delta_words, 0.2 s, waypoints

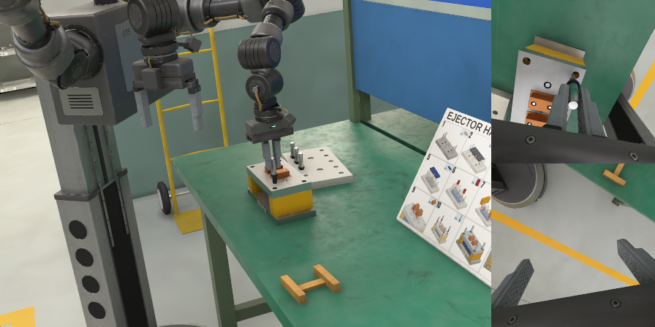R -183 348 1173, 0 100 0, 87 0 -48, 110. L 2 590 1520, 0 100 0, -93 0 -38, 13. Base. Camera 1568, -4 36 93, 99 11 0

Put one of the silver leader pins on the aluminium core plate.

R right 1 up 1 away 1 L left 2 down 3 near 5 tipaway 0 close 5 B500500500
